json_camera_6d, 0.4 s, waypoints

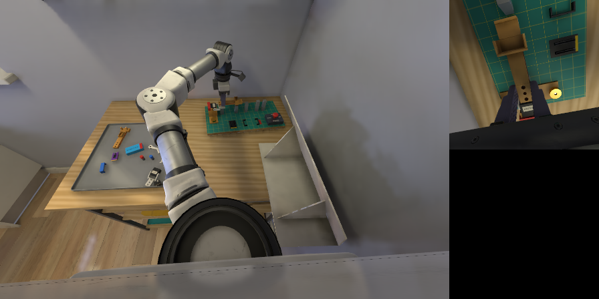R -9 -242 756, -1 58 81, 14 81 -58, 22. Base. Head -3 54. Camera 571, 0 -58 -81
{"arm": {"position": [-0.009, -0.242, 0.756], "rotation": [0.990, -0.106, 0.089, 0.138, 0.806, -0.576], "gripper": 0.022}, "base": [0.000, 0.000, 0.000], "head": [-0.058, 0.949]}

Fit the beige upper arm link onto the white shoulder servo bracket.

{"arm": {"position": [-0.009, -0.238, 0.761], "rotation": [0.990, -0.107, 0.089, 0.138, 0.806, -0.576], "gripper": 0.000}, "base": [0.000, 0.000, 0.000], "head": [-0.058, 0.948]}
